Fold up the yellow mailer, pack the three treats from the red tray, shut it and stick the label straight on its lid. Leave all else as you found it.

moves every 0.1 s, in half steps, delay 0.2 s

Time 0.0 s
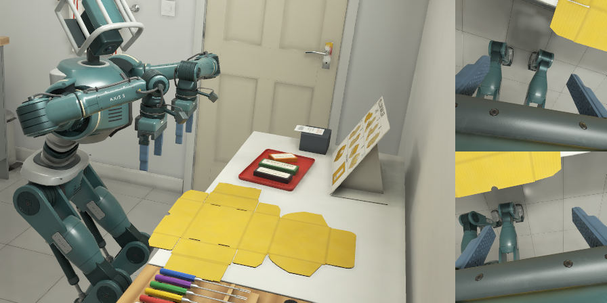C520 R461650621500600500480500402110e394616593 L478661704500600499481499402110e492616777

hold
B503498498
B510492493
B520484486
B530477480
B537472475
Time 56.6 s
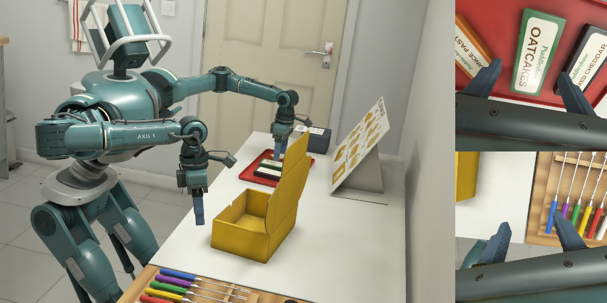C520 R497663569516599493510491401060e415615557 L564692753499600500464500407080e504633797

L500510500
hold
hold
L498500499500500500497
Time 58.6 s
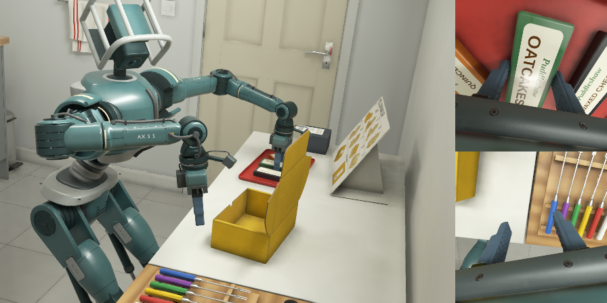C520 R497663569516599493510491401060e415615557 L564700753500600500464500407057e505635797

hold
L499478494500502500500
L498436486500506500500
L490418461500516500500
L481436426500530500500
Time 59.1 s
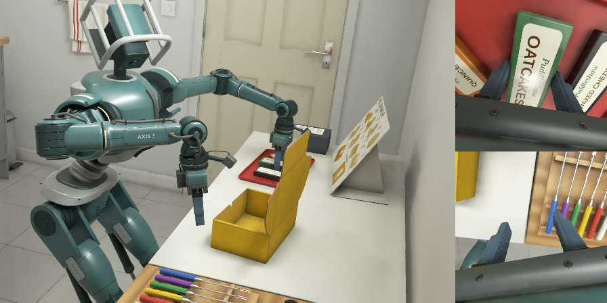C520 R497663569516599493510491401060e415615557 L564696752500600500463500407057e505635797

R500500500 L476458398500540500500e535480464
L473468386500546500500
L472474383500548500500
L471478377499548502500
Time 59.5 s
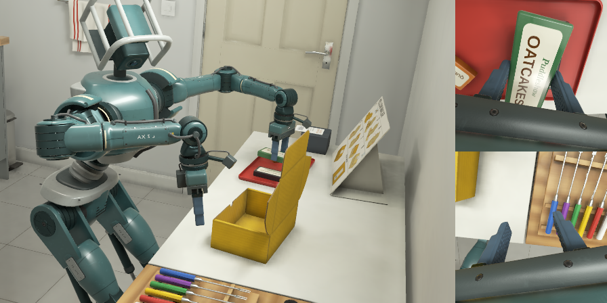C520 R497663569515599493510491401060e415615557 L560684735501600500442500419057e510631792

L471480377500548500500
L472480380500548500500e547480416
L472482380500548500500e542482412
L472484380500546500500e537484406
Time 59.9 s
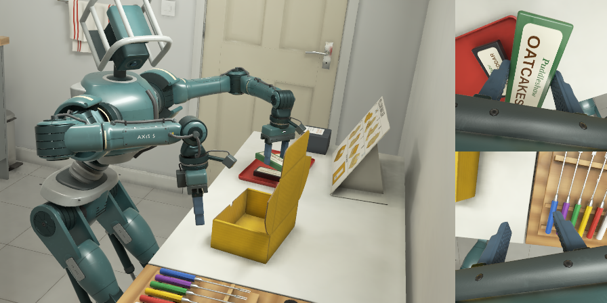C520 R497663569516599493510491401060e415616557 L554679708500600500416500445057e520628777

L470486376500546500500e531490400
L471488377500544500500e523488394
L471490377497544500500e515490391
L473492378498542499500e506492390
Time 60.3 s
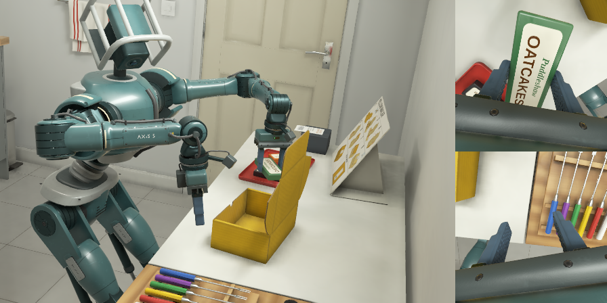C520 R497663569516599493510491401060e415615557 L548675681500600501403500478057e529625756

L472494380498540499500
L471498377500540500500
L471500377500538500500
L472502376498538499500e466498378
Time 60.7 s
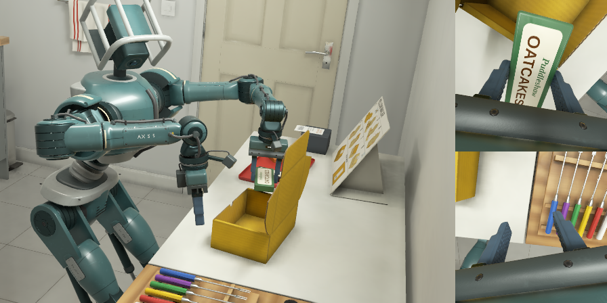C520 R497663569516599493510491401060e415615557 L541674655500600500400500509057e530623732

L475518390498534499500
L480544413498526499500
L489574443498514499500
L495598472498506499500
